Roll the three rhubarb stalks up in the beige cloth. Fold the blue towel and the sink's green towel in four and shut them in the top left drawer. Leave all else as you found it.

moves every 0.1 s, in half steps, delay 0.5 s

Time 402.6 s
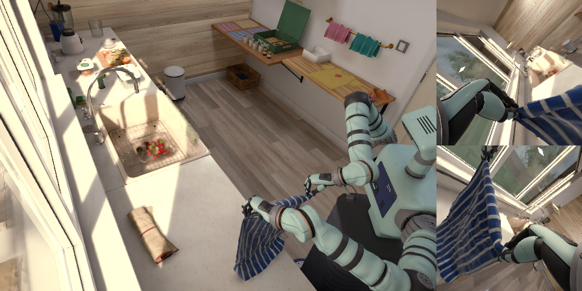C542 R593698410487599506410486542000t515532606i518544606m503539606e638640469 L533680375469591526570540442000t511469605i518460605m504460606e625671319

R509484491 L509482491
hold
R502498504 L502496504
hold
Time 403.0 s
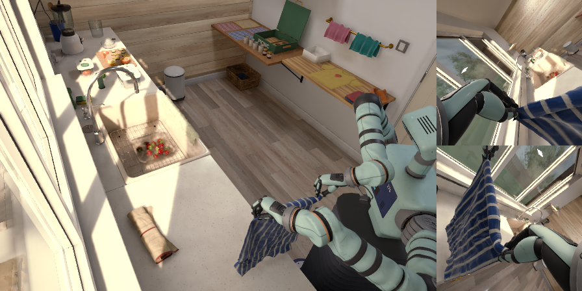C542 R597690403488599506410486542000t515532606i518544606m503539606e642638463 L538671369467591527570542442000t511469605i518460605m504460606e629669316

hold
hold
R506496503
hold
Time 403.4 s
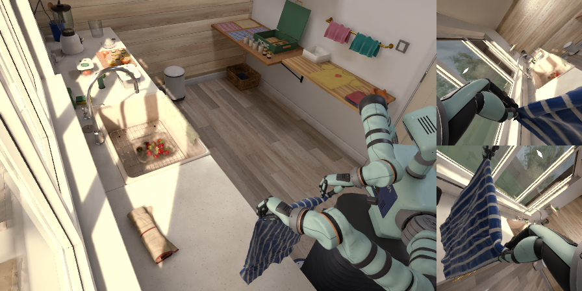C542 R599688401487599506410486542000t515532606i518544606m503539606e643638462 L539668366468591527570542442000t511469605i518460605m504460606e630668316

hold
hold
hold
hold
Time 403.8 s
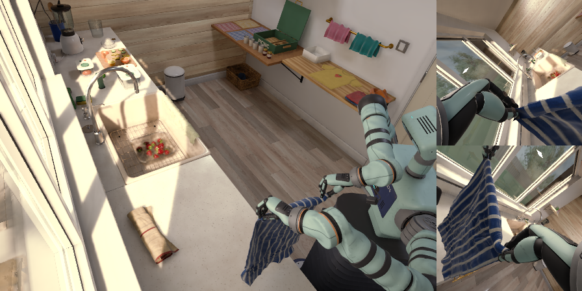C542 R599688401487599506410486542000t515532606i518544606m503539606e644638462 L539668366468591527570542442000t511469605i518460605m504460606e630668316

hold
hold
hold
hold
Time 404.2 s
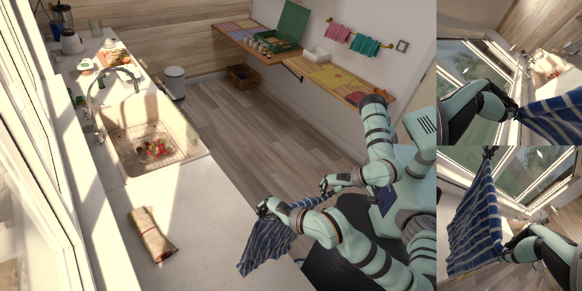C542 R599688401487599506410486542000t515532606i518544606m503539606e644638462 L539668367468591527570542442000t511469605i518460605m504460606e630668316

hold
hold
hold
hold
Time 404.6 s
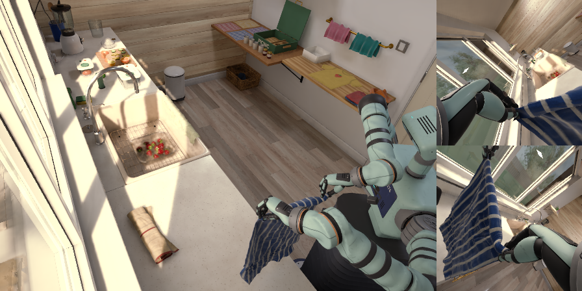C542 R599688401487599506410486542000t515532606i518544606m503539606e644638462 L539668366468591527570542442000t511469605i518460605m504460606e630668316

hold
hold
hold
hold
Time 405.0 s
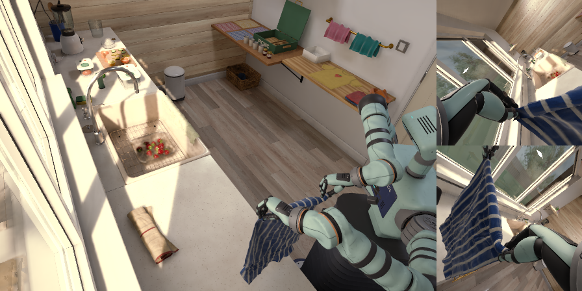C542 R599688401487599506410486542000t515532606i518544606m503539606e644638462 L539668366468591527570542442000t511469605i518460605m504460606e630668316

hold
hold
hold
hold
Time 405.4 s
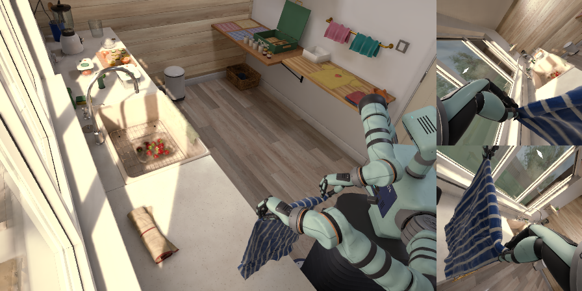C542 R599688401487599506410486542000t515532606i518544606m503539606e644638462 L539668366468591527570542442000t511469605i518460605m504460606e630668316

hold
hold
hold
hold
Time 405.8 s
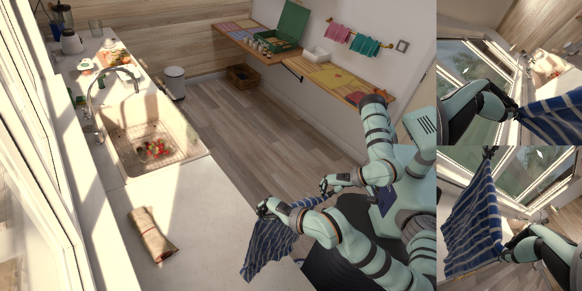C542 R599688401487599506410486542000t515532606i518544606m503539606e644638462 L539668366468591527570542442000t511469605i518460605m504460606e630668316

hold
hold
hold
hold
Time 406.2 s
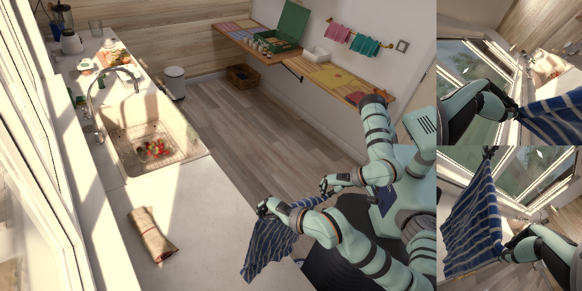C542 R599688401487599506410486542000t515532606i518544606m503539606e644638462 L539668366468591527570542442000t511469605i518460605m504460606e630668316

hold
hold
hold
hold
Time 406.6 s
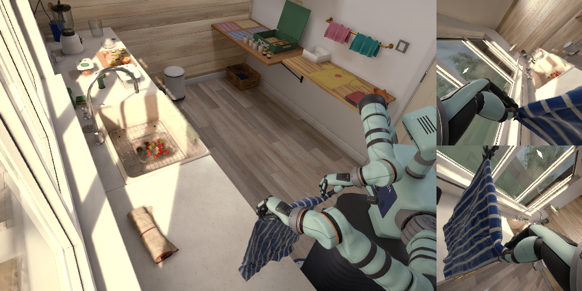C542 R599688401487599506410486542000t515532606i518544606m503539606e644638462 L539668366468591527570542442000t511469605i518460605m504460606e630668316

hold
hold
hold
hold
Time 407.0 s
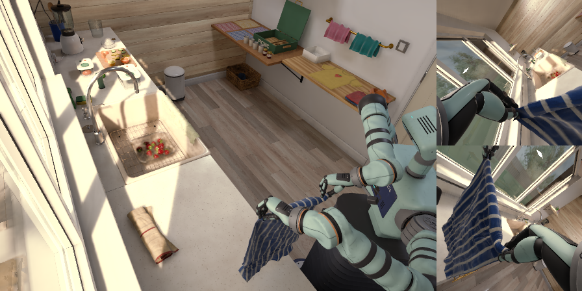C542 R599688401487599506410486542000t515532606i518544606m503539606e644638462 L539668366468591527570542442000t511469605i518460605m504460606e630668316

hold
hold
hold
hold
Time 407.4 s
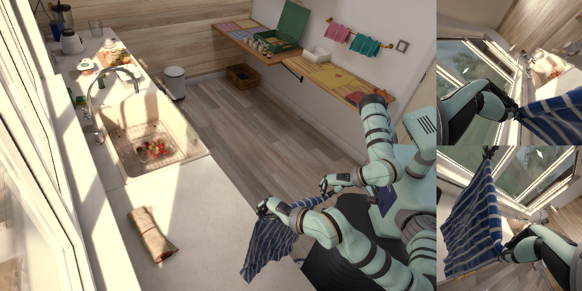C542 R599688401487599506410486542000t515532606i518544606m503539606e644638462 L539668366468591527570542442000t511469605i518460605m504460606e630668316

hold
R504510518 L502512518
R504524532 L502526532
R499530540e479506531 L499532540e496504502
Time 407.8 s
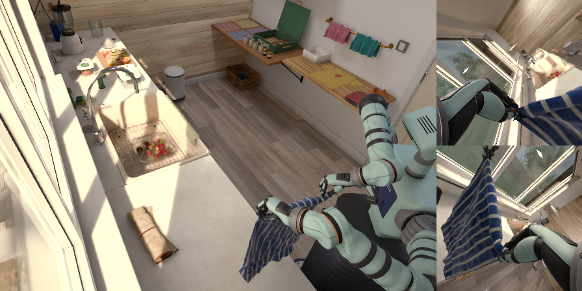C542 R599688401487599506410486542000t515532606i518544606m503539606e644638462 L539668366468591527570542442000t511469605i518460605m504460606e630668316

R495530543e477508531 L495532541e491502505
R490526539e479508527 L488528538e485506510
R486520534e481510524 L484524534e479506514
R484518532 L482520532
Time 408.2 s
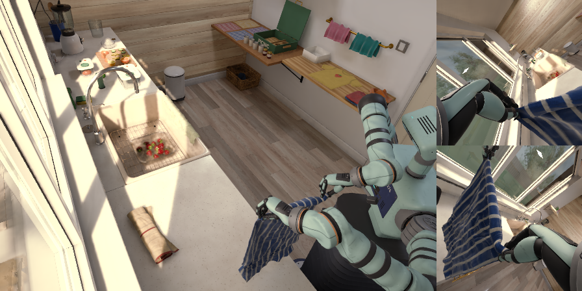C542 R599690403487599506410486541000t515532606i518544606m503539606e643637465 L539671369468591527570542442000t511469605i518460605m504460606e630669316

R482516532 L482518532
R480516534 L480518534
R480514536 L478518535500500500500
R480516536 L478520535
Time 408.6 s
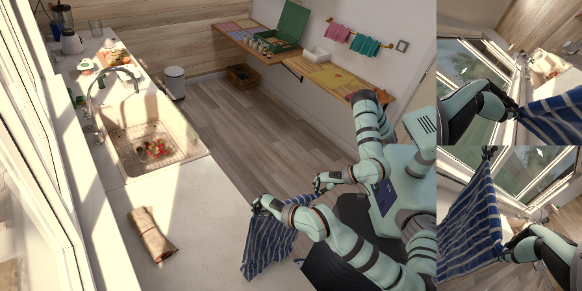C542 R597696412487599505410486542000t515532606i518544606m503539606e638639472 L537678377468591526570542442000t511469605i518460605m504460606e627670318

R480518534 L480522534498500498500
R480522534 L480526534
R480526536 L478528535
R478528537 L478532537498498500500
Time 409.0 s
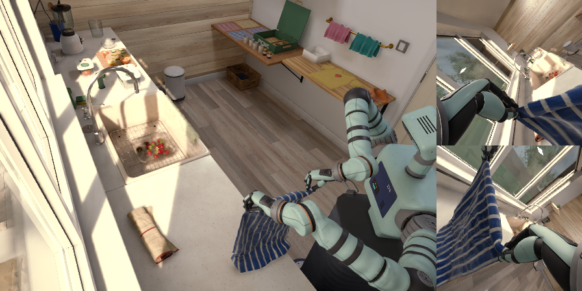C542 R592701419487599506410486542000t515532606i518544606m503539606e635641478 L532683384468591527570542442000t511469605i518460605m504460606e621671323

R478530537 L478534537
R478532539 L478536537498498498500
R478534537e477532531 L478538537498496498500
R480534536e477534529 L478536537e476510537
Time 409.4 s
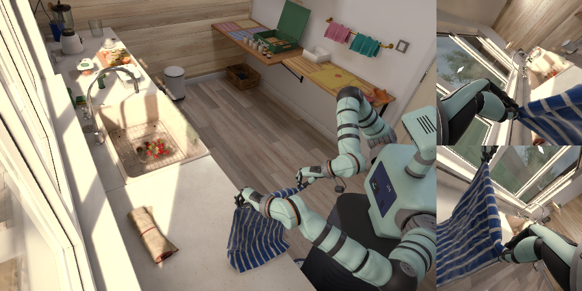C542 R586706426487599506410486542000t515532606i518544606m503539606e631644485 L526689391469592526570540441000t511469605i518460605m504460606e615673328

R482534536 L480536534500496500500
R484536534 L482538534498496498500
R484538534 L484540534
R482540534 L482540534500496500500
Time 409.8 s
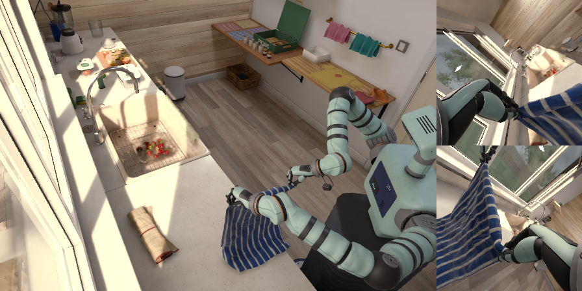C542 R581713434487599506410486542000t515532606i518544606m503539606e627650491 L520698399470592524572538442000t511469605i518460605m504460606e610676336

R482542536 L482542534500496500500
R482542536 L482542534498496500500
R482542534 L482542534498496500500
R484542534 L484542534
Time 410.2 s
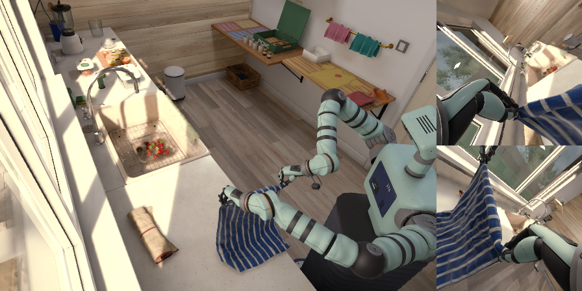C542 R576722442487599506410486542000t515532606i518544606m503539606e623656497 L515707406471593522574537443000t511469605i518460605m504460606e605679343

R485542532 L485540532500496500500
R485538528 L487536530
R487534526 L489534525498496500500
R489530523 L491530523
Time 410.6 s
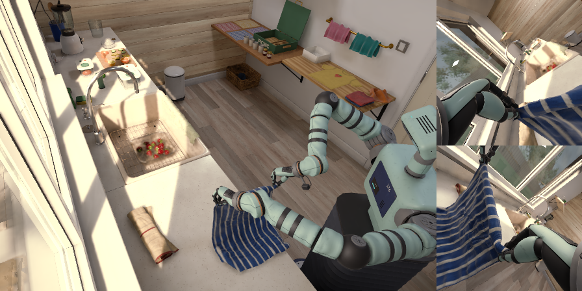C542 R571732449488599506410486542000t515532606i518544606m503539606e620663503 L510718414471593521576536445000t511469605i518460605m504460606e601684352

R492524519 L492522519500498500500
R497512510 L497512510
hold
hold
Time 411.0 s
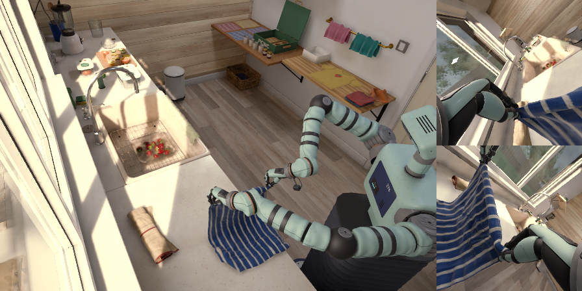C542 R567742456488599506410486542000t515532606i518544606m503539606e619670507 L506727420471594520577535447000t511469605i518460605m504460606e598690361

hold
hold
hold
R500498500
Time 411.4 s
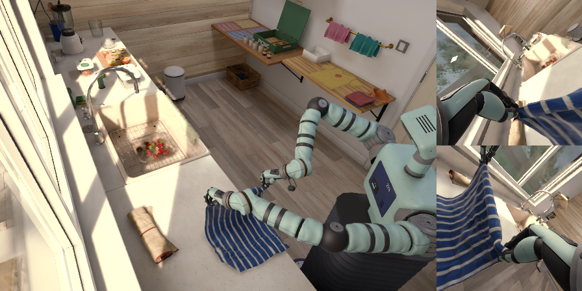C542 R565747459487599506410486542000t515532606i518544606m503539606e618673509 L504732424471594519578535448000t511469605i518460605m504460606e598694366

hold
hold
R504496500
hold
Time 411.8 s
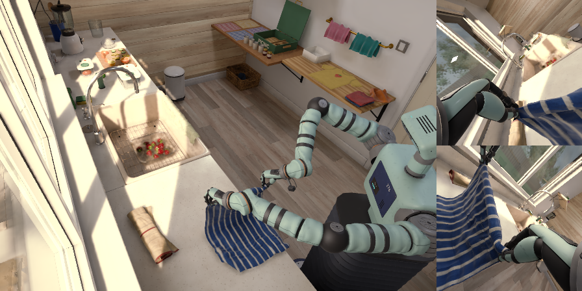C542 R565746459487599506410486542000t515532606i518544606m503539606e618673509 L504732424471594519578535448000t511469605i518460605m504460606e598694366

R502500502 L506498499500500498500
R500512502 L504512502498502496500
R500526504 L500528504496504496500
R499534506 L498534502496504496500
R498532504 L500534500495504494500
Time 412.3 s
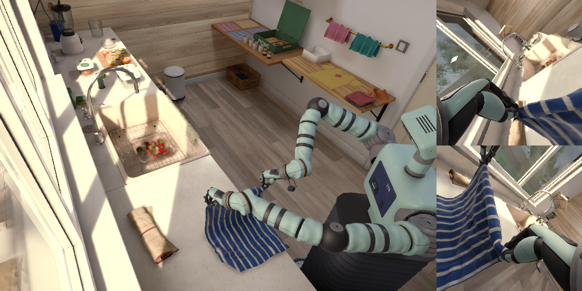C542 R565746459487599506410486542000t515532606i518544606m503539606e618673508 L504732424471594519578535448000t511469605i518460605m504460606e598694366

R506522495 L507528493495506494500
R511514487500500498500 L516522482495506494500
R517510476 L522514467495506494500
R520506467498500498500 L527512457495506494500e501496454
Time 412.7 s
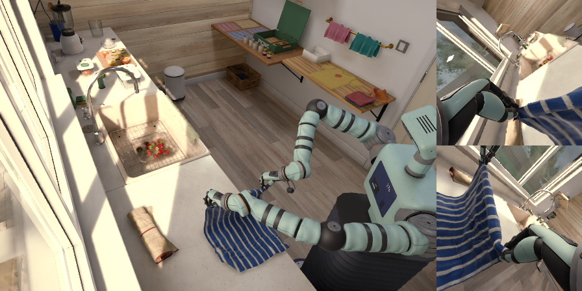C542 R564752460487599506410486542000t515532606i518544606m503539606e617676508 L503738424474595518578531445000t511469605i518460605m504460606e597698370

R520504464498500496500 L529512452495506494500
R520506466 L527512457495506494500
R517508472498500498500 L524514461495504494500
R515508476498500496500 L522514465497504494500
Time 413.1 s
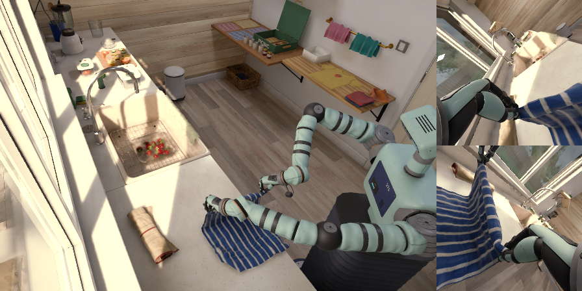C542 R566757457489599506410487542000t515532606i518544606m503539606e615679506 L505744420480597515576525441000t511469605i518460605m504460606e598701368

R517508476 L521514469497504494500
R517506476500502498500 L521514469495504494500
R517508476498502498500 L521516469496504496500
R515508474498500498500 L521516469496504496500
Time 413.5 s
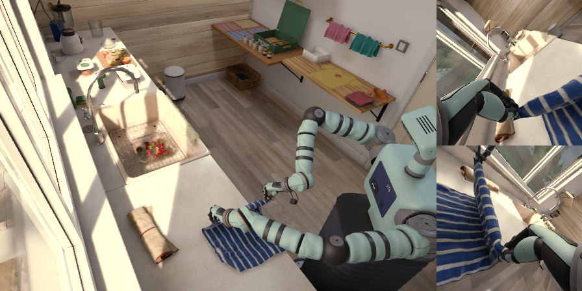C542 R569759449490599504410490542000t515532606i518544606m503539606e614680500 L510748410484598513575520437000t511469605i518460605m504460606e599700357

R515508476500500496500 L521516469496504496500
R516508478 L521516469498504496500
R516508478498502498500 L519516472497504494500
R515510476498502498500 L519520476495502494500
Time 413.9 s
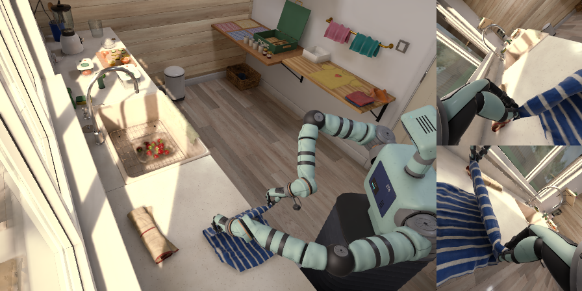C542 R573761444493600503410492543000t515532606i518544606m503539606e613681495 L514752403488599510574516434000t511469605i518460605m504460606e600701350

R516512478498502498500 L517520474496502496500t504476490
R516514478498500498500 L517522474496502496500
R515516476498500496500 L519526474495502494500
R515518476 L519526474495502494500e505508491
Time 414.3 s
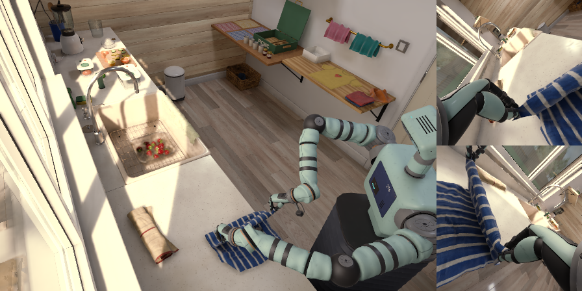C542 R575763438495600503410494543000t515532606i518544606m503539606e612683490 L518756396491599508572512432000t511469605i518460605m504460606e602703344

R517518476498502498500 L517528476496502496500e503508494
R516518478 L517528476496502496500
R514518480500500498500 L515526476496502496500
R514518480500500496500 L516524480496502496500
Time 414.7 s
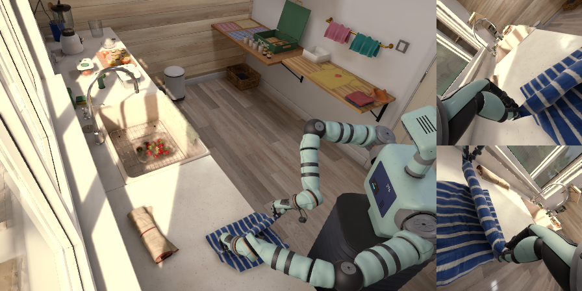C542 R578767432497600501410497544000t515532606i518544606m503539606e612686485 L521762390495600505571507430000t511468605i518460605m504460606e604705340

R512514485 L514520482496502496500
R511510487498500498500 L511514487
R507504493 L507506493498500498500
L506500499
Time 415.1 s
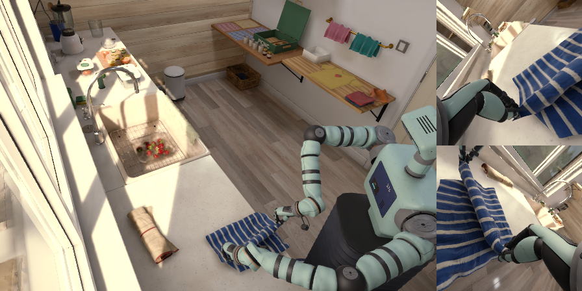C542 R581772427499600501411498545000t515532606i518544606m503539606e612690479 L525770384498600502570503429000t511468605i518460605m504460606e606707338

hold
hold
hold
hold
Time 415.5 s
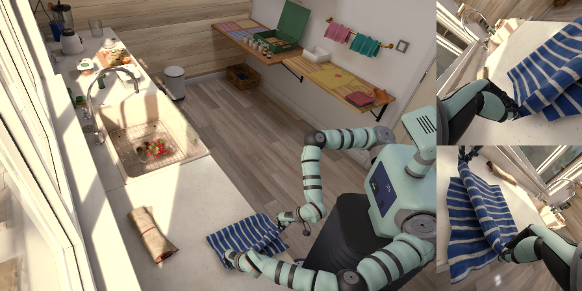C542 R583775423500600500411500545000t515532606i518544606m503539606e612692476 L526774380500600500570500428000t511468605i518460605m504460606e607709336

L502496504
hold
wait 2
R504506500 L502506502500502500500
R506514497 L504518500500504500500
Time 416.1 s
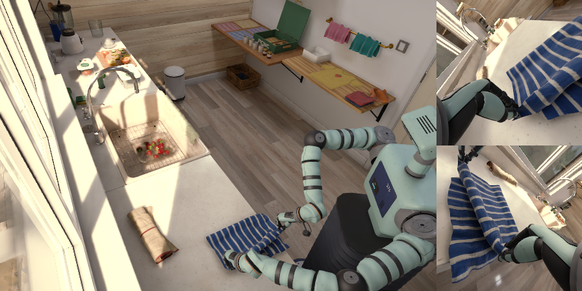C542 R583775423500600500411500545000t514532606i518544606m503539606e612692476 L527774380500600500570500428000t511468605i518460605m504460606e606709336

R506518497 L504526500500506500500
R506520495 L504530500500506500500
R506520495 L506530499500506502500
R506520495 L506526499500504502500
R506514495 L504518500500504500500
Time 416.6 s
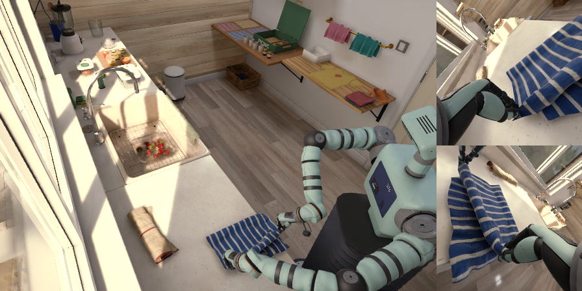C542 R583776423500600500411500545000t514532606i518544606m503539606e612694476 L526775381500600500569500428000t511468605i518460605m504460606e606711337

R506508497t501527489i498484493 L506512499i498513494m500508496
Rt500516494i499493497m500501498 L506504499t503485494i499505497m500500498
R504498500t499495498i500511500m500513500 Lt502502499i500488502m500488500
Rt498480498i501521500m500526500 L506498499t502514499i500479501m501479500
